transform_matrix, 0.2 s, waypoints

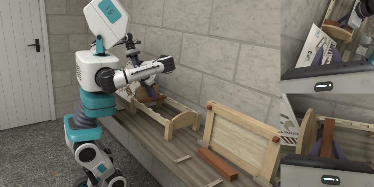R 437 30 128, 43 8 -90, 18 -98 0, 47. L 405 223 268, 27 -33 -91, -78 -62 -1, 34. Base. Camera -247 -1327 731, 37 86 -36, 92 -38 4
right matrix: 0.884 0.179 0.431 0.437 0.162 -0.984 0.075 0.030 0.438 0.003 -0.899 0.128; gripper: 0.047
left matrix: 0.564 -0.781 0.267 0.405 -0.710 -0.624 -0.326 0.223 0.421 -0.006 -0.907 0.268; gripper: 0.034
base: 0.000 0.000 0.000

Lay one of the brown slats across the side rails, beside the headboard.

right matrix: 0.884 0.180 0.431 0.437 0.163 -0.984 0.076 0.030 0.437 0.003 -0.899 0.126; gripper: 0.037
left matrix: 0.564 -0.782 0.267 0.405 -0.710 -0.624 -0.326 0.223 0.421 -0.006 -0.907 0.268
